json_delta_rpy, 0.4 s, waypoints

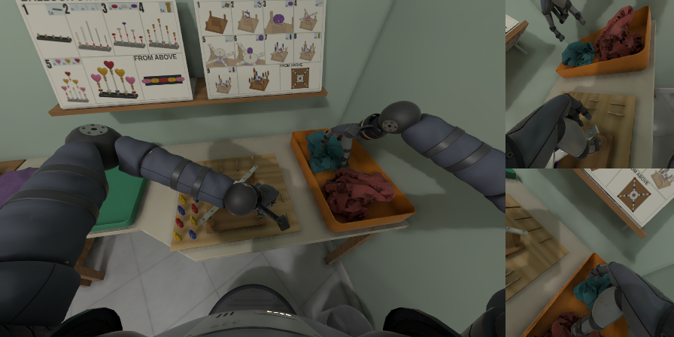R 564 -286 221, 0 1 -100, 95 32 0, 92, tips 15 -7 124, 24 101 125, 6 100 125, -10 40 66, -21 40 60. L 398 -48 110, 0 0 -100, -81 59 0, 23, tips 15 -20 124, 15 -74 125, 6 -43 74, -10 -40 66, -21 -39 60. Base. Head 0 49. Camera 128 0 630, 66 0 -75, 0 -100 0

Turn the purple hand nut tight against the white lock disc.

{"right": {"position": {"x": 0.0, "y": 0.0, "z": -0.3}, "thumb": {"thumb_x": 0.2, "thumb_y": -0.1, "thumb_z": 0.0}, "middle": {"middle_x": 0.0, "middle_y": -0.2, "middle_z": 0.0}, "little": {"little_x": 0.2, "little_y": 0.0, "little_z": 0.1}}, "left": {"position": {"x": 6.7, "y": 11.1, "z": 31.6}, "rotation": {"roll": 0.2, "pitch": 0.1, "yaw": -1.5}, "thumb": {"thumb_x": -0.1, "thumb_y": 0.1, "thumb_z": 0.0}, "index": {"index_x": -0.2, "index_y": 0.2, "index_z": 0.0}, "middle": {"middle_x": -0.1, "middle_y": -0.1, "middle_z": 0.2}, "ring": {"ring_x": -0.1, "ring_y": 0.0, "ring_z": -0.5}, "little": {"little_x": 0.3, "little_y": 0.0, "little_z": 0.0}}, "base": {"forward": -0.1, "left": 0.0, "turn_left": 0.0}}
